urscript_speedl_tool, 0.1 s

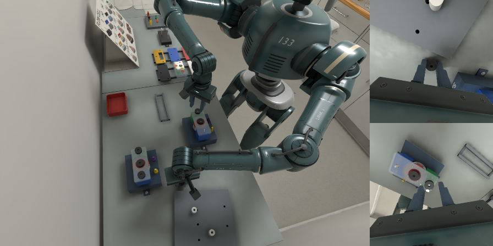R 73 576 474, -1 100 1, -86 -1 51, 34. L 16 695 203, 0 100 0, -97 0 -24, 24. Base. Camera 711, 3 83 56, 100 -4 0

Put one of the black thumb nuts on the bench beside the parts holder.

speedl(in_tool([0.000, 0.000, 0.000, 0.00, 0.00, 0.04]), a=5) # right
rq_move(176) # right
speedl(in_tool([0.000, 0.000, 0.000, 0.00, 0.00, 0.00]), a=5) # left
rq_move(255) # left
set_base([0.000, 0.000, 0.00])
